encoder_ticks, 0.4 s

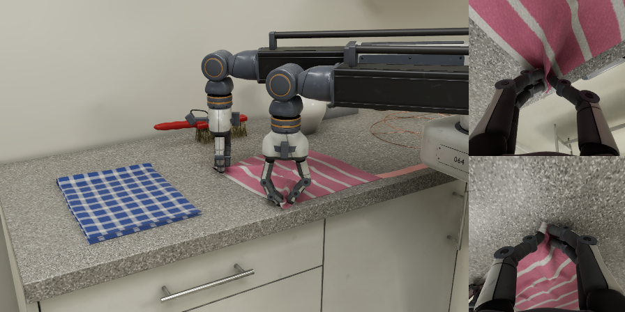R joints 47 88 167 0 -88 75, 453 -598 927, 1 0 -100, -52 -85 0, 7, tips 0 -13 145, 12 10 147, -12 13 146. L joints -55 88 230 0 -88 18, 424 -364 927, 0 0 -100, -80 60 -1, 6, tips 0 12 145, 12 -11 146, -12 -11 146. Torso joints 684. Camera 978 480 1390, -43 -83 -35, -88 47 -3
2580,3048,167,2051,1050,2899,7,0,-13,145,12,10,147,-12,13,146,1422,3050,230,2048,1050,2258,6,0,12,145,12,-11,146,-12,-11,146,684

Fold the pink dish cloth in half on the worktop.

2578,3046,165,2050,1051,2902,0,0,-7,146,12,1,147,-12,7,147,1420,3049,232,2048,1050,2259,0,0,6,145,12,-4,146,-12,-4,146,683
